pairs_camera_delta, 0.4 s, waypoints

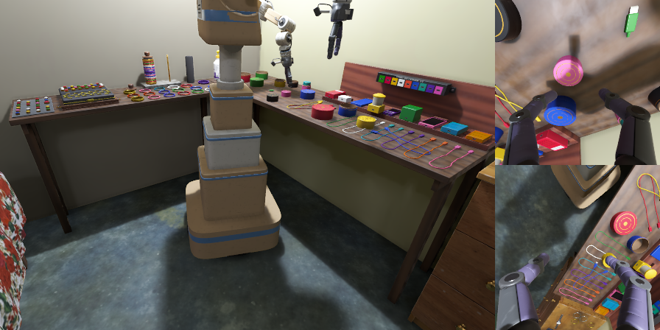R 298 -390 937, -2 87 49, 45 -43 78, 89, tips 0 -53 146, 0 53 146. L 240 -470 1546, 20 85 49, -4 -49 87, 66, tips 0 42 146, 0 -41 146. Base. Camera 1142, 3 -87 -49

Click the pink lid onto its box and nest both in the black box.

R: position x=+0 y=+0 z=+0 grip=+1 thumb thumb_x=+0 thumb_y=+0 thumb_z=+0 index index_x=+0 index_y=+0 index_z=+0 | L: position x=-16 y=+18 z=-9 rotation rx=-0.2 ry=-0.2 rz=+1.0 grip=+1 thumb thumb_x=+0 thumb_y=+1 thumb_z=+0 index index_x=+0 index_y=+0 index_z=+0 | base forward=+0 left=+0 turn_left=+0.0
